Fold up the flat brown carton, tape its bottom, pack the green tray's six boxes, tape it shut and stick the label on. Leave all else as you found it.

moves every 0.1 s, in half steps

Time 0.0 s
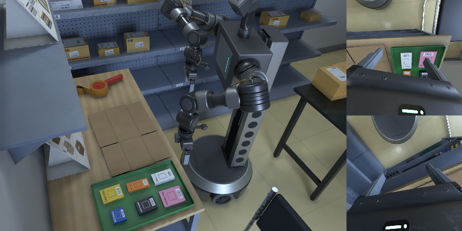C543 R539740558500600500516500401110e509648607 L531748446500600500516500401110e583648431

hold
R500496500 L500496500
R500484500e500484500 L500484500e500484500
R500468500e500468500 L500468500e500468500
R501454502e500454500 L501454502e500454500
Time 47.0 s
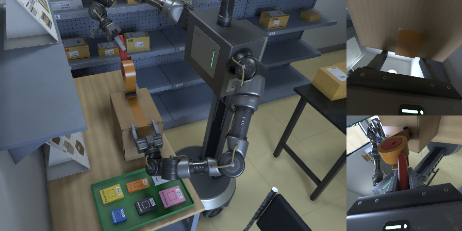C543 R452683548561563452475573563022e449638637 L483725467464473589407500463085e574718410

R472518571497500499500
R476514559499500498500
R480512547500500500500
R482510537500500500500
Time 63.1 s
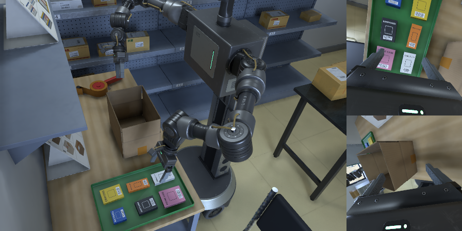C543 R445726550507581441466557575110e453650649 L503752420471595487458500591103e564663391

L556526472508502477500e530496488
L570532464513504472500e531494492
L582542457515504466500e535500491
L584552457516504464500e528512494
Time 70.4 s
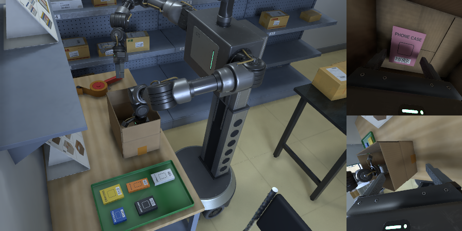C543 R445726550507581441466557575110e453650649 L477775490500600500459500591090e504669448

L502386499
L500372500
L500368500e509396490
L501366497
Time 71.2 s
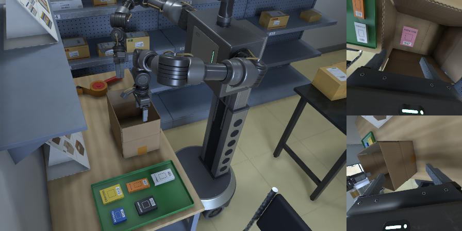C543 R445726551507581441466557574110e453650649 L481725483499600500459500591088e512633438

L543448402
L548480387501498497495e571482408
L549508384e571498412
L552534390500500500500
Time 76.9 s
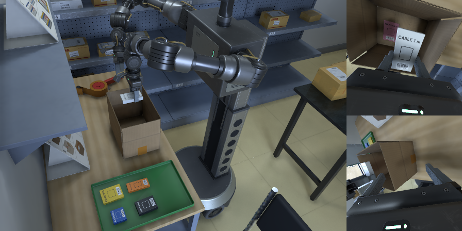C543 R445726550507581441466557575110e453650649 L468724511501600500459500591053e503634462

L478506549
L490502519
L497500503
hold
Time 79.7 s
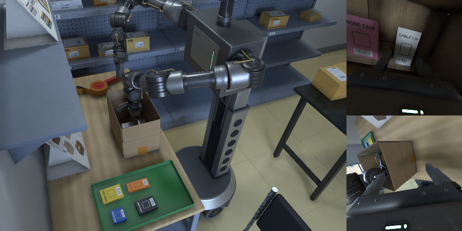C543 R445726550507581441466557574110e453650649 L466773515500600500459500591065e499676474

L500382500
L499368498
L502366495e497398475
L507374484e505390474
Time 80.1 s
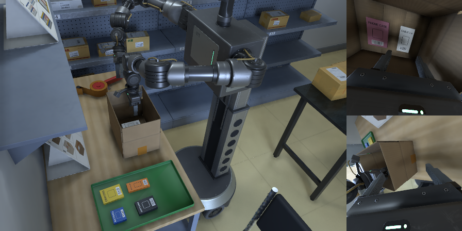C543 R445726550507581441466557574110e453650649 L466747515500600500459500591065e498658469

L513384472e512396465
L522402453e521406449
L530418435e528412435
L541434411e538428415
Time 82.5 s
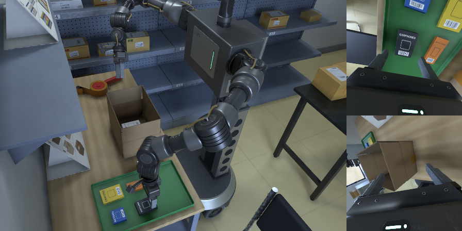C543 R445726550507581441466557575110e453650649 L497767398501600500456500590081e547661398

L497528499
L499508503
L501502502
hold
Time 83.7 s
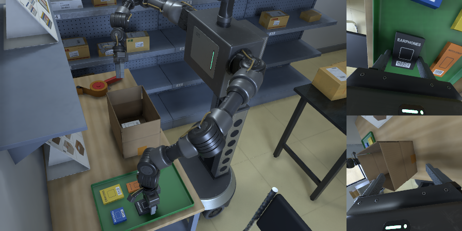C543 R445726550507581441466557575110e453650649 L496782398500600500455500589070e544672401

L501504502500500500492
hold
L500500500500500500492
L500500500
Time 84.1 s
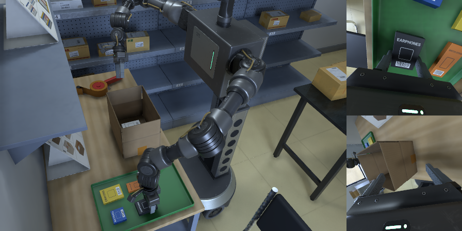C543 R445726550507581441466557575110e453650649 L496782398500600500455500589059e543673401

L500500500500500500492
hold
L500494500500500500492
L500460500
L499422503
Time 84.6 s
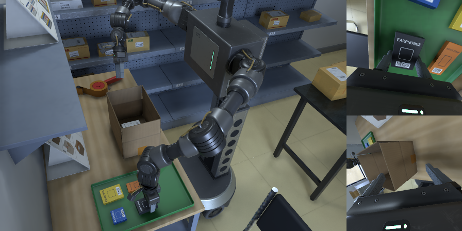C543 R445726550507581441466557575110e453650649 L496777398500600500455500589059e544671401

L498400516
L496400534
L491406559e499436498
L486412580e488438507
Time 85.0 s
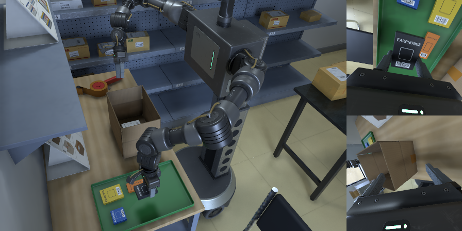C543 R445726550507581441466557575110e453650649 L495758406500600500455500589059e547658398

L484416596500502500500
L482416602
L484418603502502499500
L483418605
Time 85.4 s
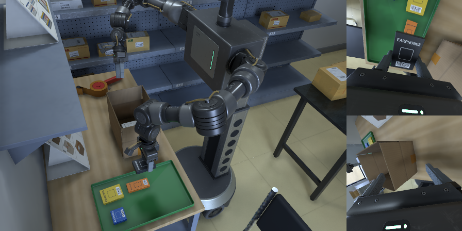C543 R445726550507581441466557575110e453650649 L492741426499600500456500590059e542648401

L484418603501502497500
L482422603e451434551
L483430610500502500500e450426560
L485440615500502500500e448440565
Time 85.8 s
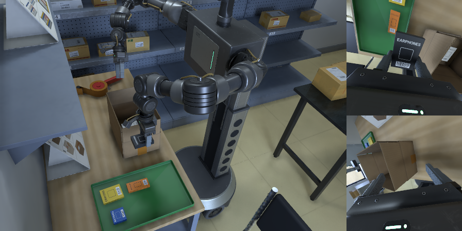C543 R445726550507581441466557575110e453650649 L488727447500600499457500590059e533635411

L487452621e446462566
L486464624502502499500e441472574
L480482624
L472496622
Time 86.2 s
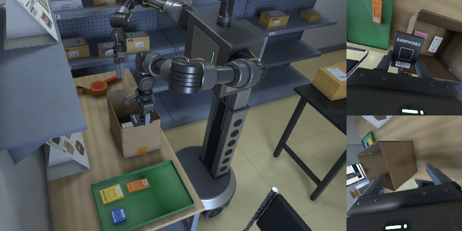C543 R445726550507581441466557575110e453650649 L485721468500600500458500591059e522629425

L464512617
L460520601
L470518567
L485510534
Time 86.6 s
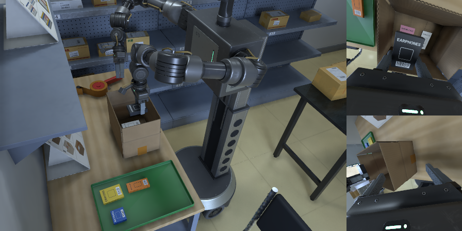C543 R444726551507581441466557574110e453650649 L478724489500600500458500591059e510632441

L495502510
hold
hold
hold
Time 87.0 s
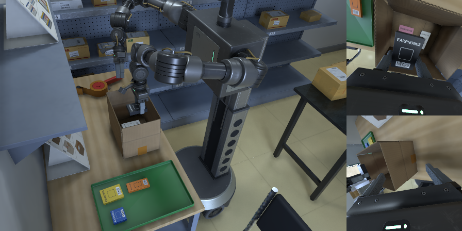C543 R445726550507581441466557575110e453650649 L477724490500600500458500591059e510633443

hold
L500514500
L502530499
L502550499
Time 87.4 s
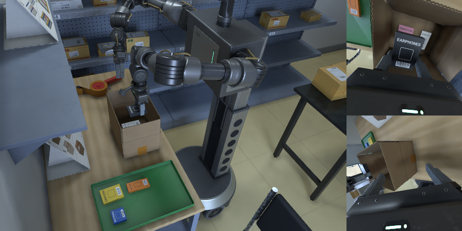C543 R445726550507581441466557575110e453650649 L478728490500600500458500591059e509635443

L499566498
L500586500
L500598500e485566510
L500606500
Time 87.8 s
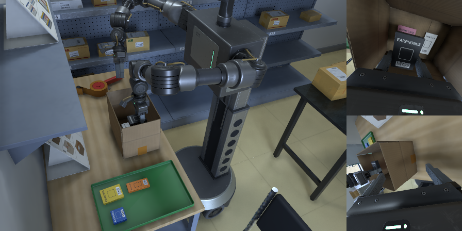C543 R445726550507581441466557575110e453650649 L477746490500600500458500591059e506646444

L502606499
L502610499
L501604497
L500592500
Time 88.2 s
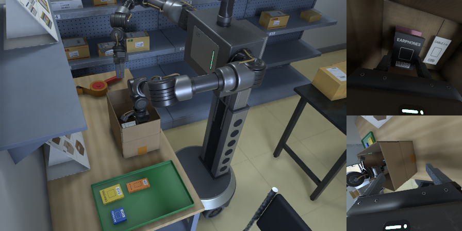C543 R445726550507581441466557575110e453650649 L477767490500600500458500591059e505662446

L500576500
L501554502
L502538499500500500511
L502520499
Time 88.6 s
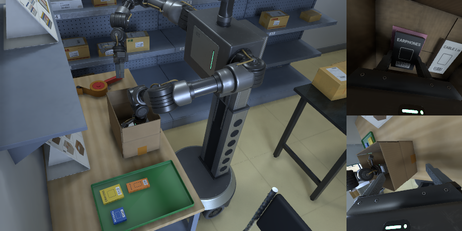C543 R445726550507581441466557575110e453650649 L477778490500600500458500591059e505672448

hold
hold
hold
hold
L500468500
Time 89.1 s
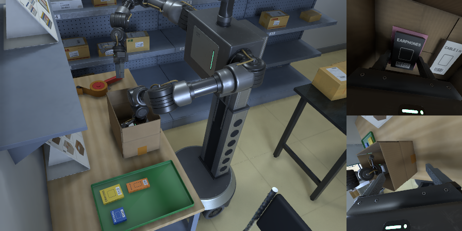C543 R445726550507581441466557575110e453650649 L478778490500600500458500591070e505673448

L500436500e496446491
L498402501
L500388500
L500372500
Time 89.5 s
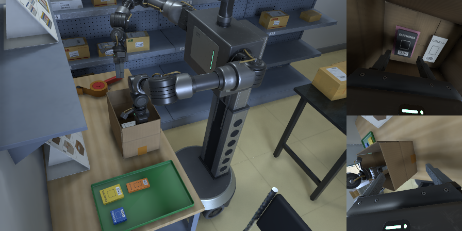C543 R445726550507581441466557574110e453650649 L477761490500600500458500591070e505659445

L502370499
L503370492
L509374484e524406480
L519388460e537412462
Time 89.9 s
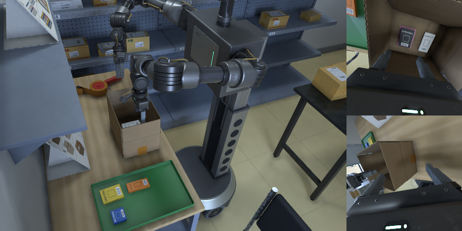C543 R445726550507581441466557574110e453650649 L478732488500600500458500591070e508641441

L528406435500502500497e551422444
L535434407e562448422
L533462391e566472416
L526494380
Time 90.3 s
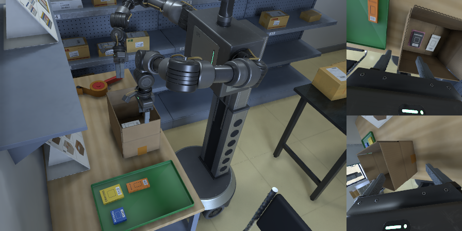C543 R445726550507581441466557574110e453650649 L485721469499600500459500591067e520629427

L520518374499502498500
L513542379
L507558390
L500578401500502500500
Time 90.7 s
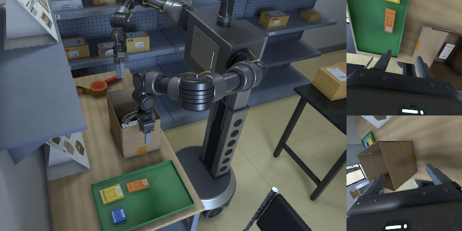C543 R445726550507581441466557575110e453650649 L487728448500600500460500591067e531635413

L496590412
L492602419e510562477
L490608425e503564486
L490608431498502501500
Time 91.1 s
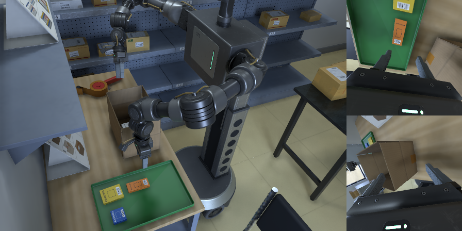C543 R445726550507581441466557575110e453650649 L486750430501600501461500592067e533647408

L491606439
L493598460
L496584480
L498558494
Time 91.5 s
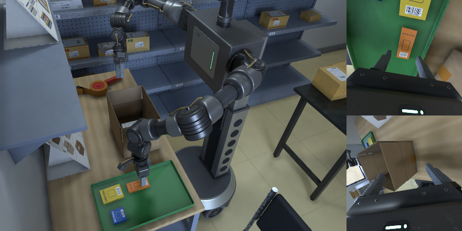C543 R445726550507581441466557575110e454650649 L485769422501600500461500592067e532661408

L498530501
hold
hold
hold
hold
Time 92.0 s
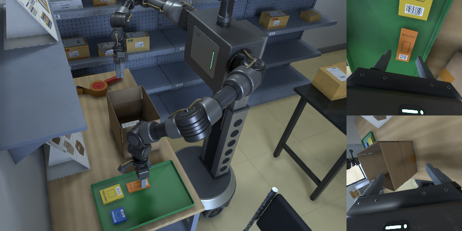C543 R445726550507581441466557575110e453650649 L485771422500600500461500592067e531664409

L500520500500500500496
L503538501
L503548503
L501540502
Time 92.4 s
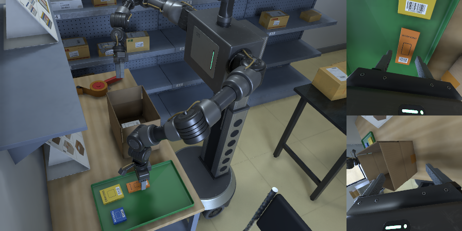C543 R445726550507581441466557575110e453650649 L485776422500600500461500592063e531668410

L501532502
L500522500501500502492
L500512500
L499504498500500500492
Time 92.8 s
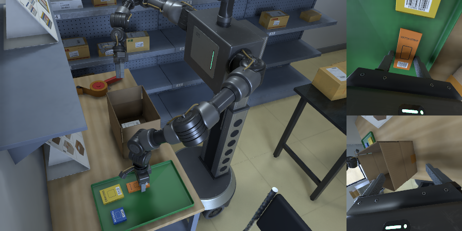C543 R445726550507581441466557575110e453650649 L485782423500600500461500592055e530672411

hold
L500500500500500500492
hold
L503494501
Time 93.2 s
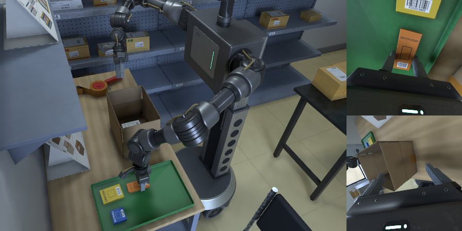C543 R445726550507581441466557575110e453650649 L485782422500600500461500592044e530672411

L502460499
L500422500500500500492e509440484
L500396511e509422484
L505394524e510424487
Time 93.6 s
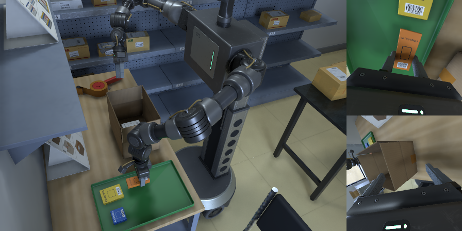C543 R445726550507581441466557575110e453650649 L485770423500600500461500592044e532663408

L506392538e510428492
L508392553500498500500e504426500
L507390562
L509390567501498497500
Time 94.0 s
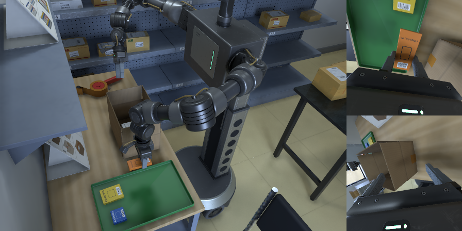C543 R445726550507581441466557575110e453650649 L486748432499600500461500592044e534648407

L508394570501498497500
L508398576
L504414587
L499430597499498498500
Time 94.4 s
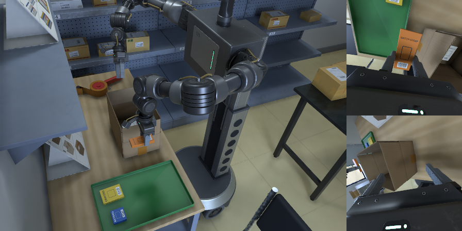C543 R445726550507581441466557575110e453650649 L488728447499600500460500591044e532635412

L492450612e450460565
L485466622e442470576
L478482625e438486582
L469492624e436496589
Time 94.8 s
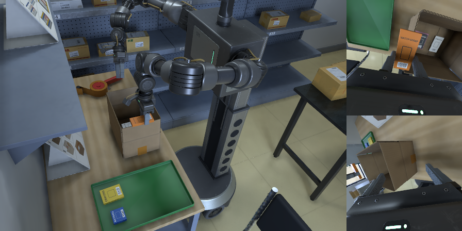C543 R445726550507581441466557575110e453650649 L485720470500600499459501591044e521629426

L459502621e435506598
L453508617e441510602
L450512618e446514609
L447512617e452516613
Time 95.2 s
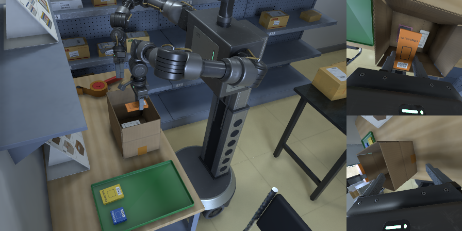C543 R445726550507581441466557575110e453650649 L476722494501600500459501591044e508631447

L449512612501498502500e461518610
L455512599e471516601
L470508567501500502500
L483504534
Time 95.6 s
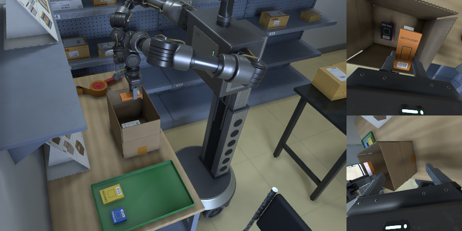C543 R445726551507581441466557574110e453650649 L467724514500600500458501591044e502634468

L495500510
L500500500
hold
hold
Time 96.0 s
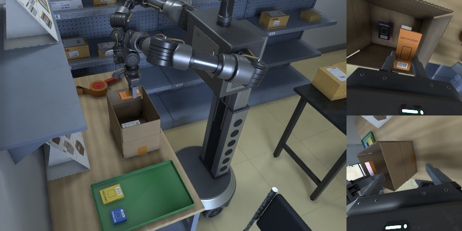C543 R445726550507581441466557575110e453650649 L466724515500600500458500591044e501634469

hold
L500514500
L500530500
L502550499
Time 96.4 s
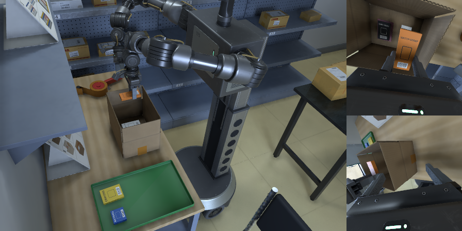C543 R445726550507581441466557575110e453650649 L466727515500600500459500591044e501636469

L499564498
L500584500
L500596500
L502604499
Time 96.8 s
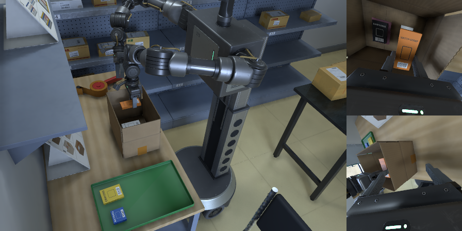C543 R445726550507581441466557575110e453650649 L466743515500600500458500591044e499648470

L500606500
L500606500
L500602500
L502590499e505576509
